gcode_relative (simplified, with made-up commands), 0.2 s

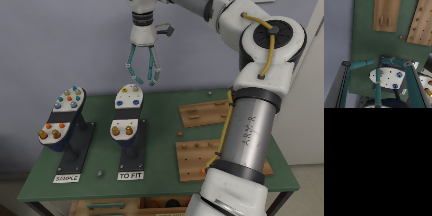R 682 -109 188, 2 5 -100, -95 32 0, 27, tips 0 -20 200, 18 10 199, -17 10 199. Base. Camera 87 -177 590, 74 3 -67, -2 -100 -6

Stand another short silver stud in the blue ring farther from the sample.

G91 G1 X16.2 Y-40.5 Z-16.4 A2.7 B-1.6 C3.9 S27.4
